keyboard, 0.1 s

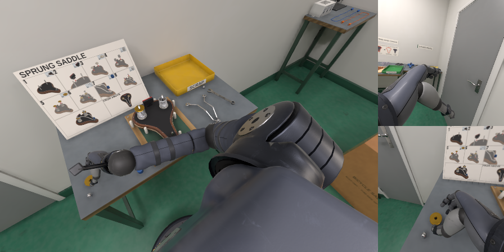R -353 568 205, -52 79 -33, -54 -1 84, 35, tips 15 12 124, 15 82 125, 7 43 74, -10 40 66, -21 39 60. L -578 212 -58, -71 50 50, 70 42 57, 96, tips 15 12 123, 21 -106 124, 4 -106 125, -13 -107 122, -28 -104 102. Base. Head -50 53. Camera 1416, 0 80 59, 100 0 0

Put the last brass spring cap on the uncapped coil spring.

R> a3 f7 s1 x1
